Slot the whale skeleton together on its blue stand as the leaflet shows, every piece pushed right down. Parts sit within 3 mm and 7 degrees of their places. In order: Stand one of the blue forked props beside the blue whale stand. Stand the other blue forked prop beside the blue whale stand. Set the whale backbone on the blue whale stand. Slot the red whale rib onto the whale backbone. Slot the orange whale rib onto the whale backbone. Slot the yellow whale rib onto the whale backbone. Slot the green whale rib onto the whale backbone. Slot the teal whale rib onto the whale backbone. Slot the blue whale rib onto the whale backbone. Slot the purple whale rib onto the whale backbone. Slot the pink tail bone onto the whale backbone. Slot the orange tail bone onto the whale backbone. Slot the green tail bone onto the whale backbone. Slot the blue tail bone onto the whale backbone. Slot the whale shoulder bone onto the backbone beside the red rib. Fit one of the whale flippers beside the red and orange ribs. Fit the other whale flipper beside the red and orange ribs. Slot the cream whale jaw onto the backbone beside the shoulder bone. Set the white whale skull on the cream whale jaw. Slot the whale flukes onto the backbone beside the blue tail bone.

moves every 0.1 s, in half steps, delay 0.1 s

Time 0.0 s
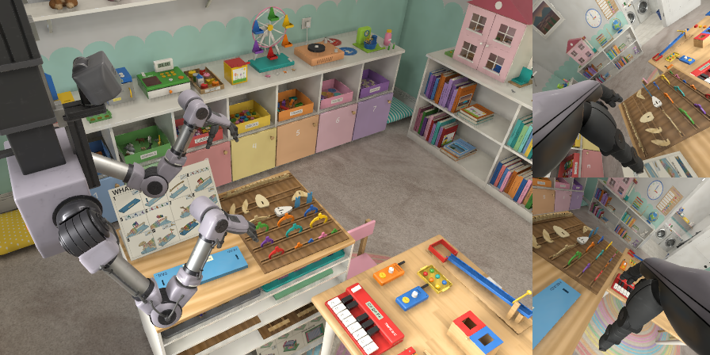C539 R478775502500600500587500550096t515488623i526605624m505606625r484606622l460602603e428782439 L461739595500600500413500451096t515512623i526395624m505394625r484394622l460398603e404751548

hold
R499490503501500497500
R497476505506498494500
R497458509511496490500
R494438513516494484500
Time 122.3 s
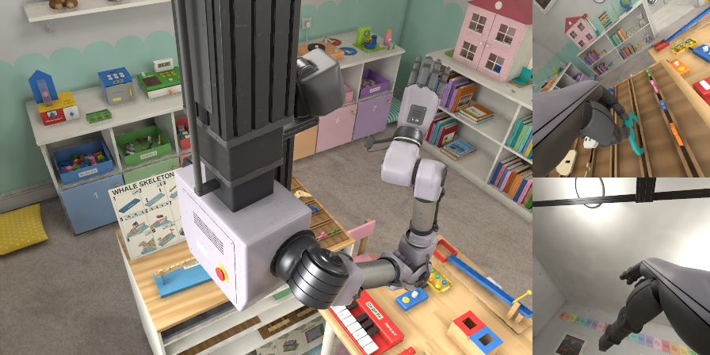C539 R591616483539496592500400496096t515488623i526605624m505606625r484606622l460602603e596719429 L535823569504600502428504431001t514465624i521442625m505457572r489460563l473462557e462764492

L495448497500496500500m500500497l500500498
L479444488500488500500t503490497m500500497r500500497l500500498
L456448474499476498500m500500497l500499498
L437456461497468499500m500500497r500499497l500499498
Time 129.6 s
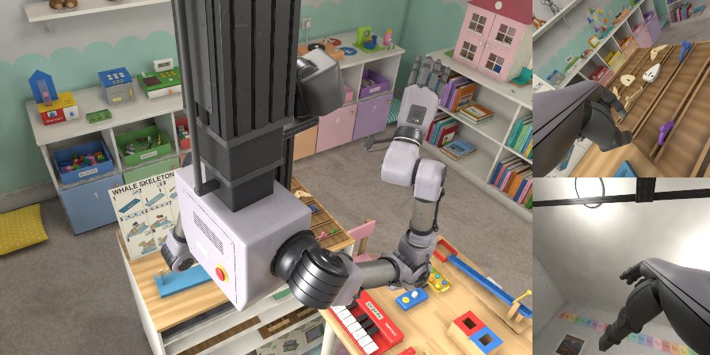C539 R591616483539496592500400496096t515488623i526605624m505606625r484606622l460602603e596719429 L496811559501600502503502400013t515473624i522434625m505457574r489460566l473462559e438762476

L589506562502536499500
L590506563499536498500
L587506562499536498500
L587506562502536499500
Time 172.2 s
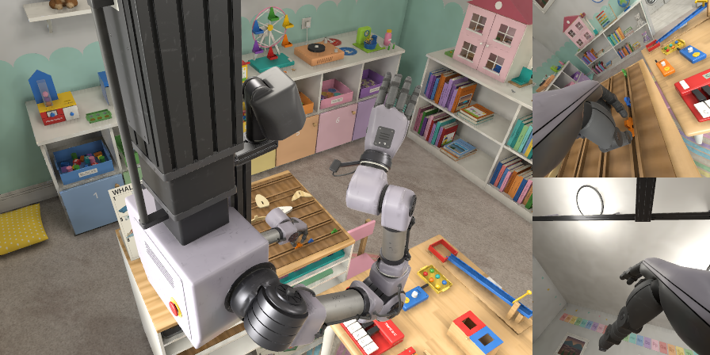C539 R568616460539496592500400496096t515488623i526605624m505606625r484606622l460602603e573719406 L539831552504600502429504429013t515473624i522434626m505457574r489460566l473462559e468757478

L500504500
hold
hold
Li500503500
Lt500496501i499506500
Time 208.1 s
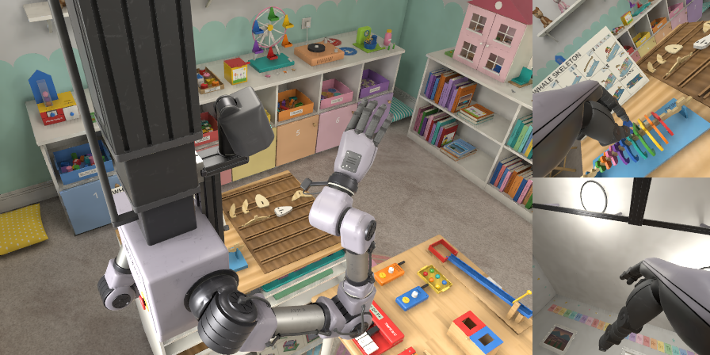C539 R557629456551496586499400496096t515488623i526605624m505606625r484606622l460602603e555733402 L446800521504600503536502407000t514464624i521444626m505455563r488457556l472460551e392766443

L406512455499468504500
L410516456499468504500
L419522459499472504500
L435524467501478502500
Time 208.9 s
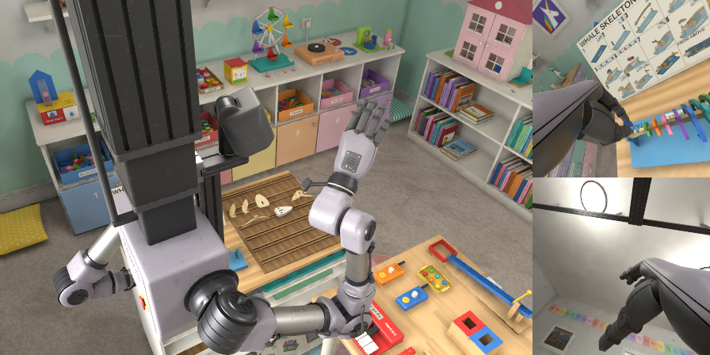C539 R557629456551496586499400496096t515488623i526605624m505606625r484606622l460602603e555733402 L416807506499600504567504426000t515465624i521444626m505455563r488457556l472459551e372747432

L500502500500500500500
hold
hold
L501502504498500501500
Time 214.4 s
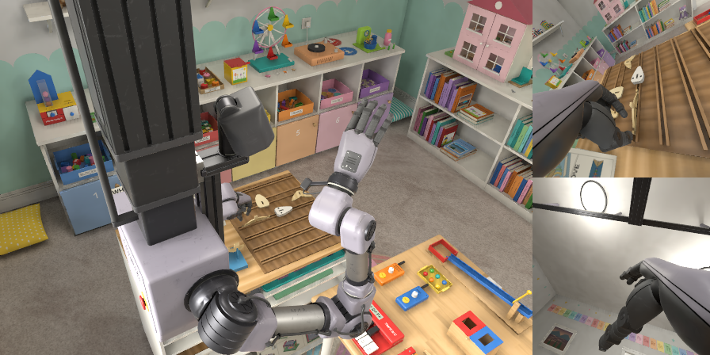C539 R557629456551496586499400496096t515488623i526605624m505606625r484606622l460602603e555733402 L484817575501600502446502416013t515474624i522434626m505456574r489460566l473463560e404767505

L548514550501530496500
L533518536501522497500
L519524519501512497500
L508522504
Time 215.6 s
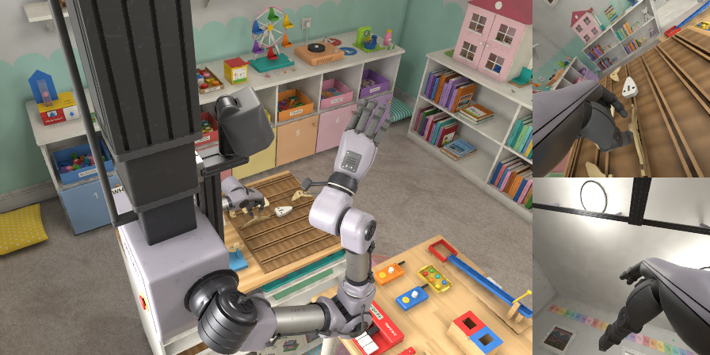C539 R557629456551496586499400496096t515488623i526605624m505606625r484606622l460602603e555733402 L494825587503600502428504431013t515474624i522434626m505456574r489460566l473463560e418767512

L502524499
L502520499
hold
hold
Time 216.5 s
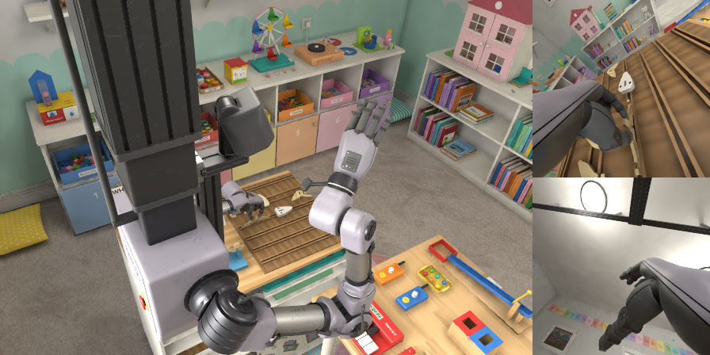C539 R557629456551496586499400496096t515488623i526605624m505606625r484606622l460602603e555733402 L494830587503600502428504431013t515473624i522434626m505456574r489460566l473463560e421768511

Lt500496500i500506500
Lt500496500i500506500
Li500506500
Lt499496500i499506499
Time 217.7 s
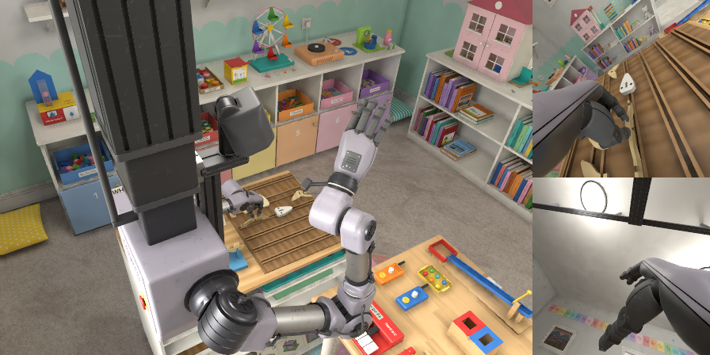C539 R557629456551496586499400496096t515488623i526605624m505606625r484606622l460602603e555733402 L494827587503600502428504431002t514467624i521444626m505456570r489460561l473463556e419767511

L491454480499482503500
L485462467499470503500m500500497r500499497l500499498
L483472455499466503500
L480472456499464503500m500500497r500499498l500499498
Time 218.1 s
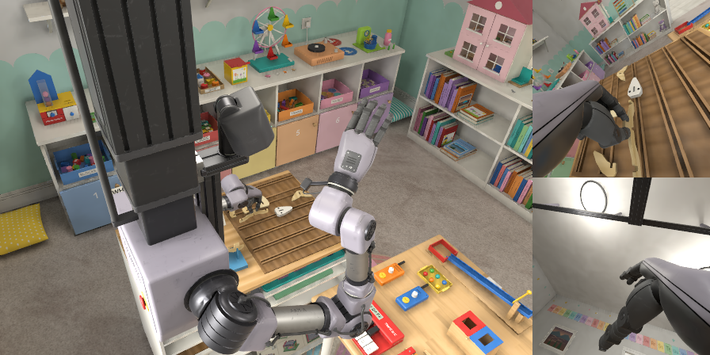C539 R557629456551496586499400496096t515488623i526605624m505606625r484606622l460602603e555733402 L492817583502600502438503422002t514467624i521444626m505456566r488459558l473462554e414767510

L480472458499462503500
L480472456499462503500
L480474456499464503500t504488496m500499499r500498499l500499499
L480474456499464503500
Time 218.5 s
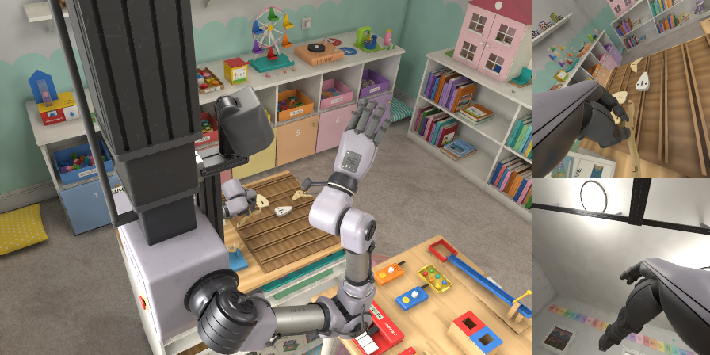C539 R557629456551496586499400496096t515488623i526605624m505606625r484606622l460602603e555733402 L487810574500600502462502408002t514467624i521444626m505456564r488458556l473461552e411770502

L479474454499464503500
L477474455499464503500
L477478455501464502500
L477480455501464502500
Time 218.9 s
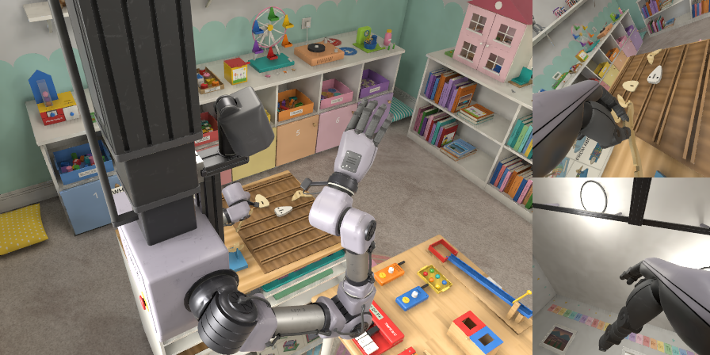C539 R557629456551496586499400496096t515488623i526605624m505606625r484606622l460602603e555733402 L482804564499600501488501401002t515467624i521444626m505455563r488457555l472461551e413774494

L478484450498464501500
L476486451498464501500
L475492449501464502500
L477498449501464502500
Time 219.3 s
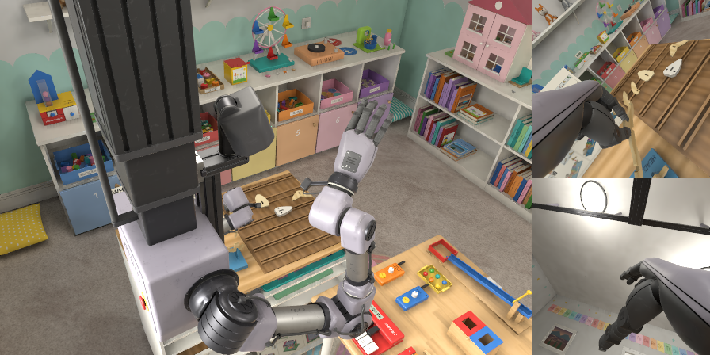C539 R557629456551496586499400496096t515488623i526605624m505606625r484606622l460602603e555733402 L477800554499600501516501401002t515467624i521444626m505455563r488457555l472461551e417777484

L478504446500464500500
L477506449500464500500
L476510447502464499500
L477510449502464499500
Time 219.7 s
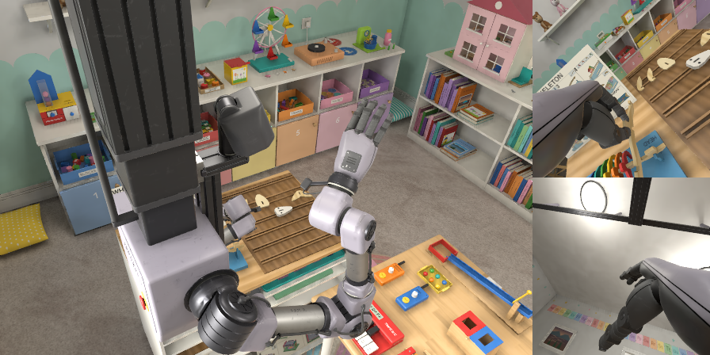C539 R557629456551496586499400496096t515488623i526605624m505606625r484606622l460602603e555733402 L472800542499600502542502409002t515467624i521444626m505455563r488457555l472461551e422779471

L478512452500468500500
L483512461501474502500
L488518475501482502500
L494524487500490500500
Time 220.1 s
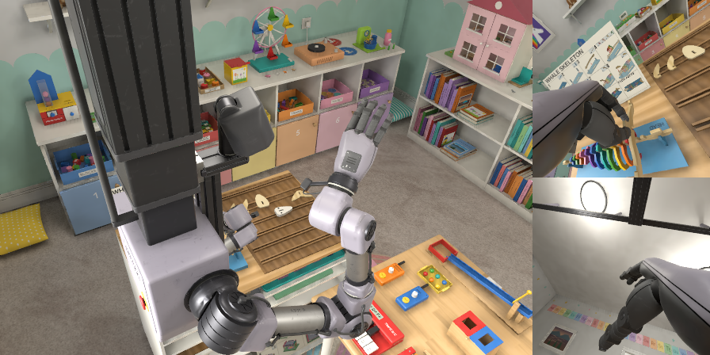C539 R557629456551496586499400496096t515488623i526605624m505606625r484606622l460602603e555733402 L467802532499600503562503422002t515467624i521444626m505455563r488457555l472461551e424778460

L499516496
hold
hold
hold
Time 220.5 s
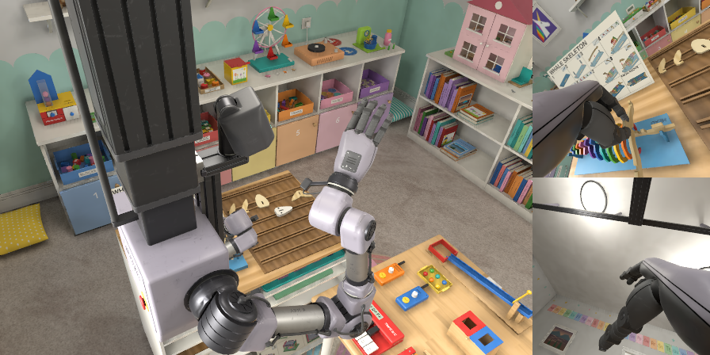C539 R557629456551496586499400496096t515488623i526605624m505606625r484606622l460602603e555733402 L466806531499600503566503425002t515467624i521444626m505455563r488457555l472461551e424778458

L501504504501498502500
L502510508501496502500
L504516505501496502500
L501520502
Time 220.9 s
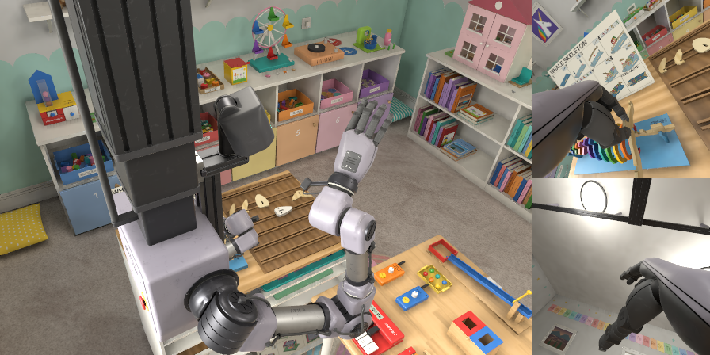C539 R557629456551496586499400496096t515488623i526605624m505606625r484606622l460602603e555733402 L466807531498600504567504426002t515467624i521444626m505455563r488457555l472461551e424778459

L500522500
L500524500
L500524500
L500522500
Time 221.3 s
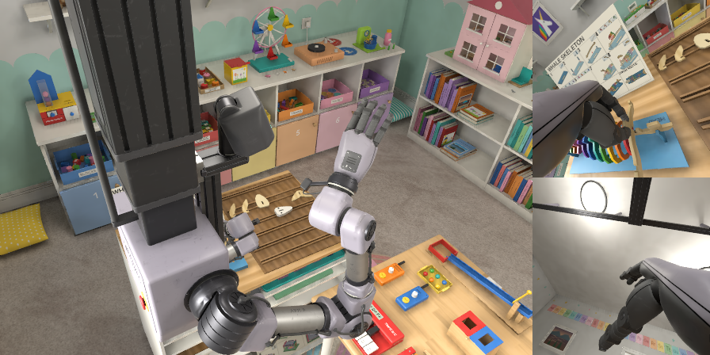C539 R557629456551496586499400496096t515488623i526605624m505606625r484606622l460602603e555733402 L467811532497600504568505426002t515467624i521444626m505455563r488457555l472461551e424778459

L500520500
L500518500
hold
hold
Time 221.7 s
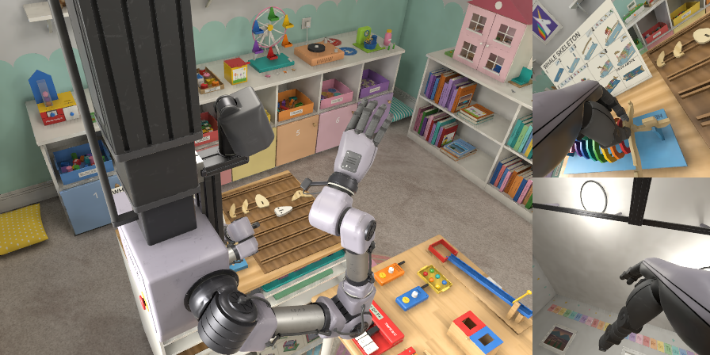C539 R557629456551496586499400496096t515488623i526605624m505606625r484606622l460602603e555733402 L467816532497600504568505426002t515467624i521444626m505455563r488457555l472461551e423778459

L500502500
hold
Lt502491498i499510497l500499500
Lt501497499i500503499
Lt500501500i500499500l500501500
Ll500501500
Lt500501500i500499500
Li500499500
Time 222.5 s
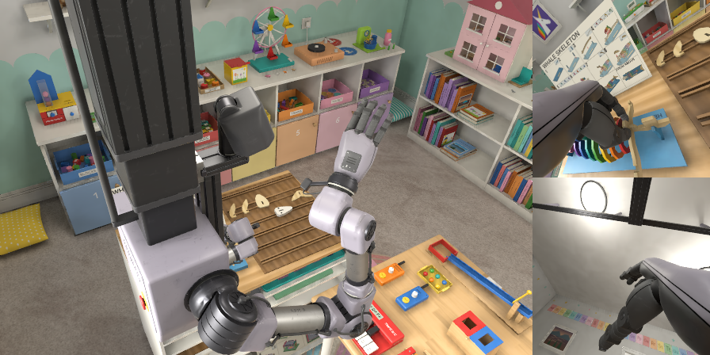C539 R557629456551496586499400496096t515488623i526605624m505606625r484606622l460602603e555733402 L467816532497600504568505426005t515468624i521442626m505455563r488457555l472461551e423778459

Lt500503500i500497500
Lt501507500i501492500m500501503r500501503l500501502
Lt501507500m500500506r500501505l500501505
Lt500503500m500500506r500501505l500501506
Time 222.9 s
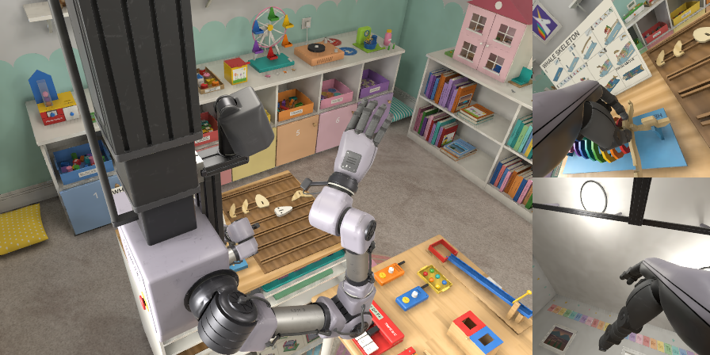C539 R557629456551496586499400496096t515488623i526605624m505606625r484606622l460602603e555733402 L467816532497600504568505426012t515473624i522437626m505456564r488457557l473461552e423778459

Lt500499500m500500506r500501505l500501505
Lm500501505r500501505l500500503
L500498500m500501504r500501504l500500502
L500484500m500500503r500501503
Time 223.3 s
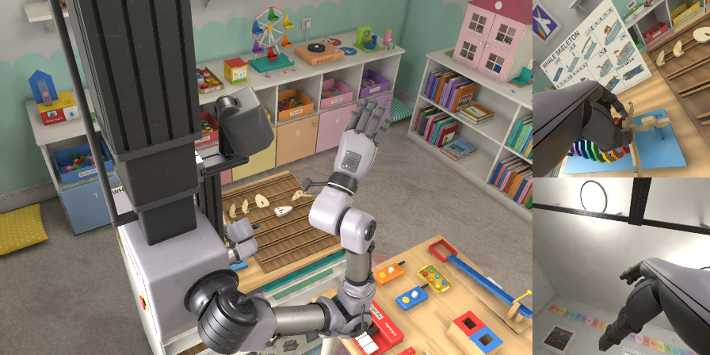C539 R557629456551496586499400496096t515488623i526605624m505606625r484606622l460602603e555733402 L467816532497600504568505426014t515474624i522434626m505456572r489459564l473462558e423778459

L500468500
L500464500r500501501
L500468500
L500480500
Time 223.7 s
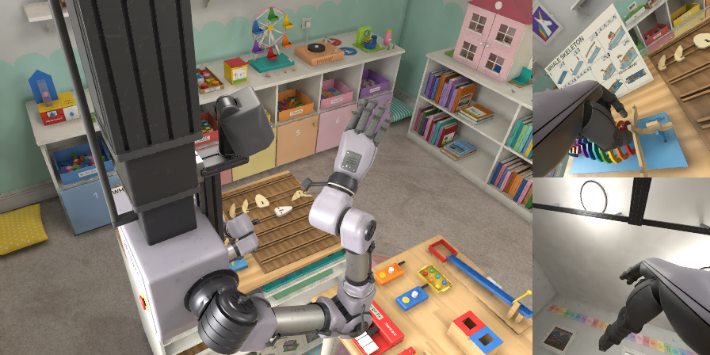C539 R557629456551496586499400496096t515488623i526605624m505606625r484606622l460602603e555733402 L467810532497600504568505426014t515473624i522434626m505456574r489460566l473462559e424778459

hold
hold
hold
L504504513500504500500t500503500i501497499
L508508531500508500500t500507500i501493499
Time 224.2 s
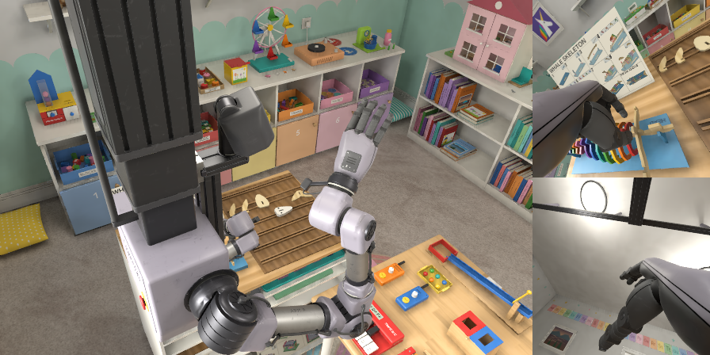C539 R557629456551496586499400496096t515488623i526605624m505606625r484606622l460602603e555733402 L467809532497600504568505426014t515473624i522434626m505456574r489460566l473462559e424778459

L510512551500514500500t500510500i501490500
L516518568500518500500t500511500i501489500
L518520582500522500500t500511500i501489500
L520522594501524502500t500511500i501489500
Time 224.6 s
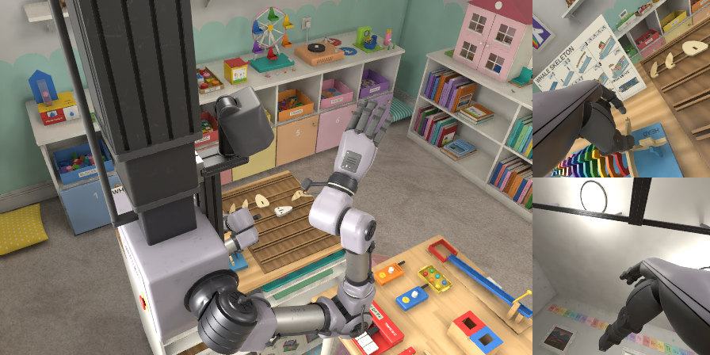C539 R557629456551496586499400496096t515488623i526605624m505606625r484606622l460602603e555733402 L469811542497600504560505420028t515483624i523424625m505456574r489460566l473462559e423779470

L519522599501526502500t500511500i501489500
L519520597500526500500t500511500i501489500
L517522598498526501500t500512500i501490500
L515520598498524501500t500512500i501490500
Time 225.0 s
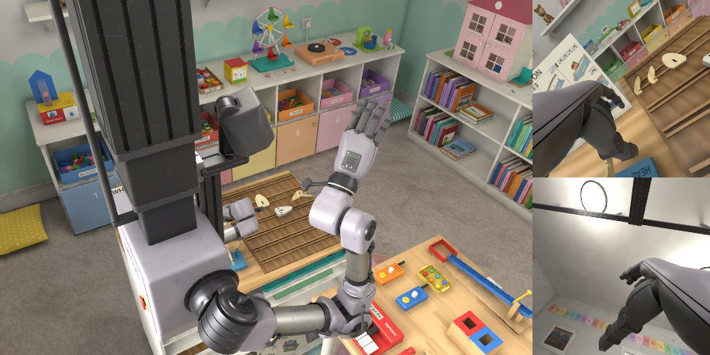C539 R557629456551496586499400496096t515488623i526605624m505606625r484606622l460602603e555733402 L474816563497600504544505410048t515496624i524410625m505456574r489460566l473462559e422777488

L512520601499526498500t500511499i501491500
L505522599499526498500t500508498i501492499
L492524599497526499500t500504499
L481524592497524497500
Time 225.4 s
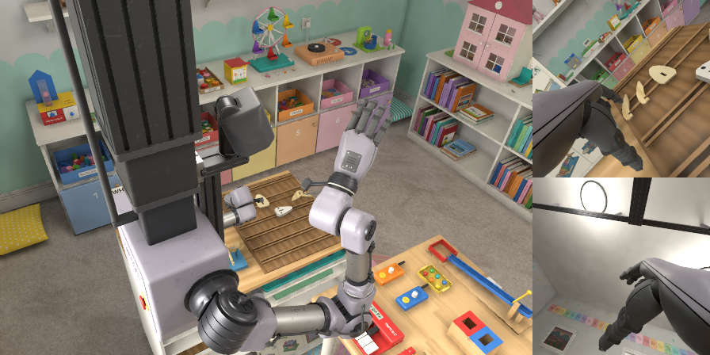C539 R557629456551496586499400496096t515488623i526605624m505606625r484606622l460602603e555733402 L476821584497600502526503404069t515510624i526397625m505456574r489460566l473462559e423772503

L466524576501522496500
L457524556501518496500
L467526529501510497500
L483526512501504497500
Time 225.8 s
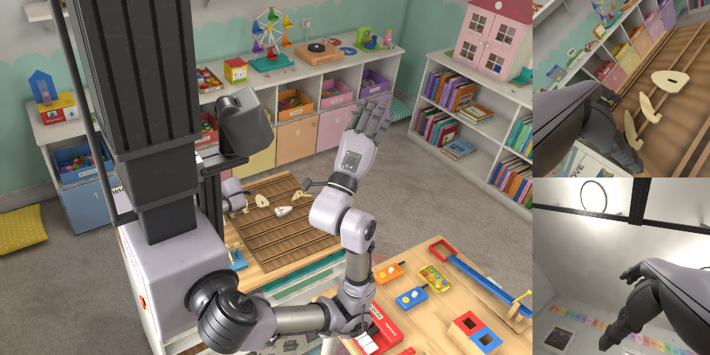C539 R557629456551496586499400496096t515488623i526605624m505606625r484606622l460602603e555733402 L470826601499600501511501401071t515512623i526396625m505456574r489460566l473462559e420766513

L496518501
hold
L500500500
hold
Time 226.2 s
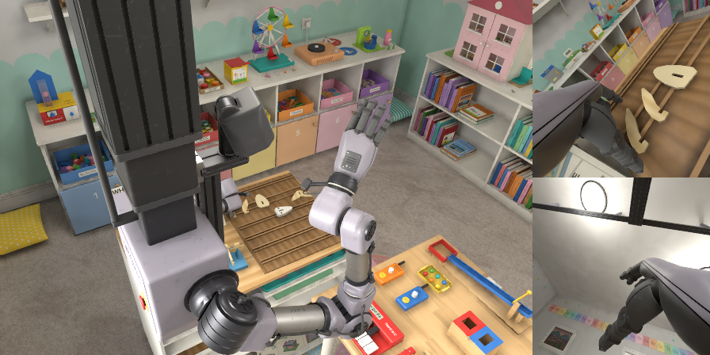C539 R557629456551496586499400496096t515488623i526605624m505606625r484606622l460602603e555733402 L468830603500600501509501400071t515512623i526396625m505456574r489460566l473462559e420766514

L500502500
L500514500
L500526500499500503500
L499530498
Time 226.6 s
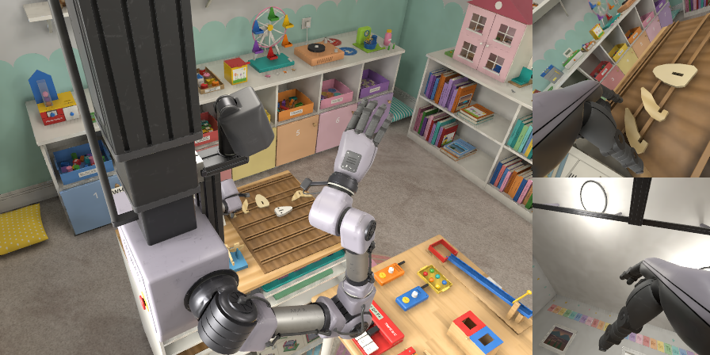C539 R557629456551496586499400496096t515488623i526605624m505606625r484606622l460602603e555733402 L467832603500600501509501400071t515512623i526396625m505456574r489460566l473462559e421766514

L500528500
L500516500
hold
hold
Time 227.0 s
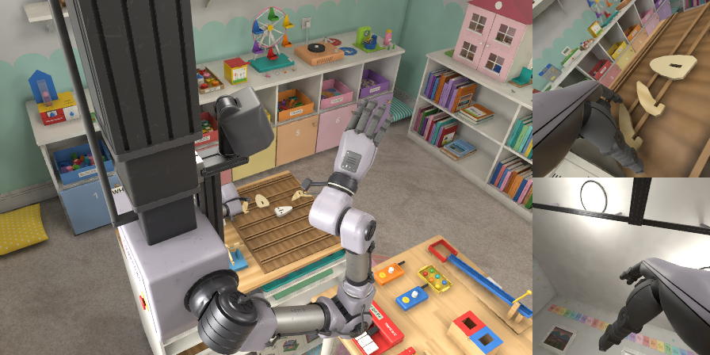C539 R557629456551496586499400496096t515488623i526605624m505606625r484606622l460602603e555733402 L468837603499600501509501400071t515512623i526396625m505456574r489460566l473462559e424767513

Lt500498501i500502501
Lt500495502i499505501
hold
Lt500495501i500504500
Lt500495500i500504500
Lt500495500i500504500
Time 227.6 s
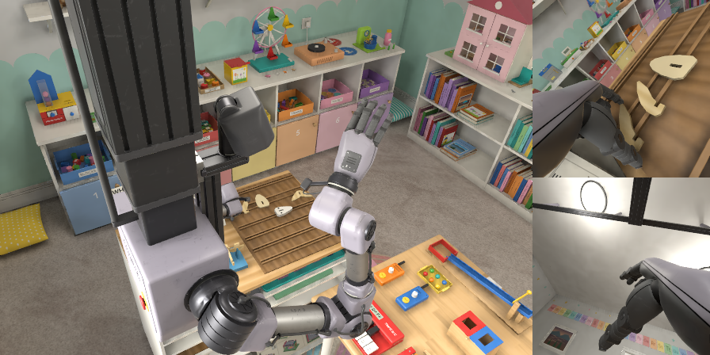C539 R557629456551496586499400496096t515488623i526605624m505606625r484606622l460602603e555733402 L467837603499600501509501400063t515507624i525402626m505456574r489460566l473462559e424767513

Lt500499500i500501500
Lt500496501i500505501m500500499r500500499
Lt500493502i499507502m500500497r500500497l500500497
hold
Lt501492501i500507501m500500497r500500497
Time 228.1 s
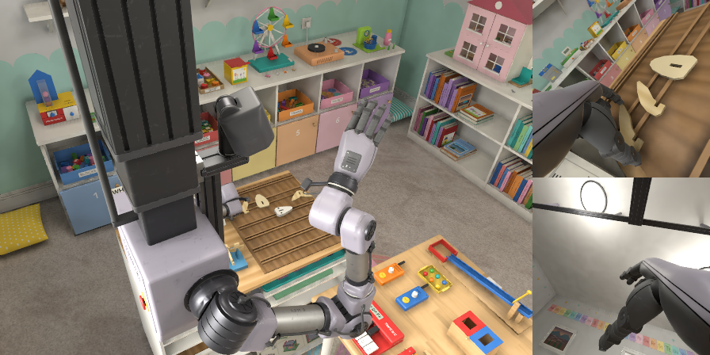C539 R557629456551496586499400496096t515488623i526605624m505606625r484606622l460602603e555733402 L467837603499600501509501400060t515505625i525404626m505456573r489460565l473462559e424767513

Lm500500497r500500497l500500498
Lm500500497l500500498
L500498500m500500497r500500497l500500498
L500488500
